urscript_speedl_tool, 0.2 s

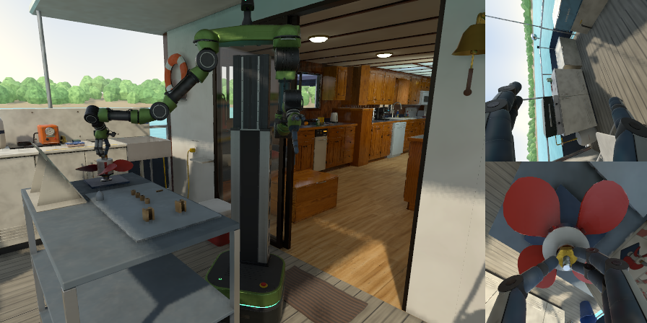R -786 288 1640, -1 100 0, -11 0 -99, 19, tips 0 -20 144, 12 18 147, -12 14 146. L 224 125 1182, -1 37 -93, 1 93 37, 126, tips 0 75 145, 12 -74 147, -12 -74 147. Base. Camera 456, 0 20 98, 100 0 0

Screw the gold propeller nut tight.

speedl(in_tool([0.000, 0.000, 0.000, 0.00, 0.00, 0.00]), a=5) # right
rq_move(210) # right
set_thumb([0.000, -0.043, 0.011]) # right
set_index([0.000, 0.045, 0.009]) # right
set_middle([0.000, 0.032, 0.004]) # right
speedl(in_tool([0.000, 0.000, 0.000, 0.00, 0.00, 0.00]), a=5) # left
rq_move(0) # left
set_thumb([0.000, 0.000, 0.000]) # left
set_index([0.000, 0.000, 0.000]) # left
set_middle([0.000, 0.000, 0.000]) # left
set_base([0.000, 0.000, 0.00])
